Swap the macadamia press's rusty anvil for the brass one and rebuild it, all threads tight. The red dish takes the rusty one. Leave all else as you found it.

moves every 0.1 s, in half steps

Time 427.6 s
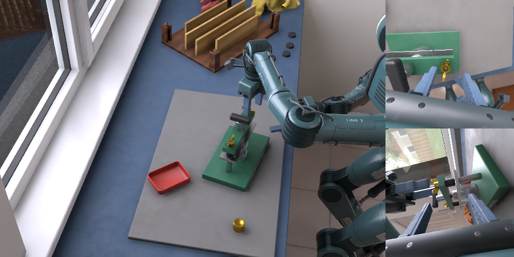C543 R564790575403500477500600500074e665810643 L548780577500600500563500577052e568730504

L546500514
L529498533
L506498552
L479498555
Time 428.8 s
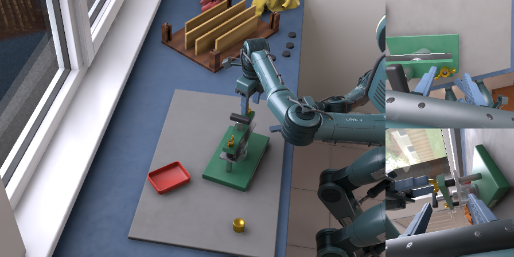C543 R564790575403500477500600500074e665810643 L547779577500600501563500577052e568730505

L554500505
L539500533
L512498549
L487498555
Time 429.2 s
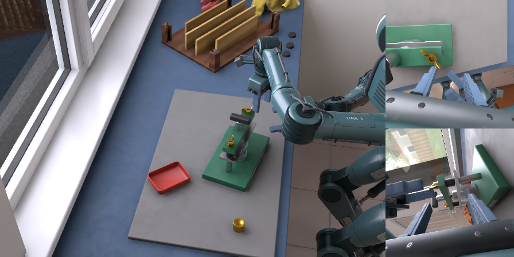C543 R564790575403500477500600500074e665811643 L554779582500600500563500577052e568729508

L462500546
L445500527
L445500499
L458500471
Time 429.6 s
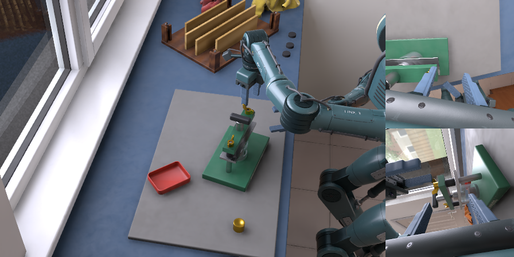C543 R564790575403500477500600500074e665811643 L545779587501600500563500577052e568730516

L481500454
L509500445
L536500453e499496443
Re498496502 L554500468e501492456
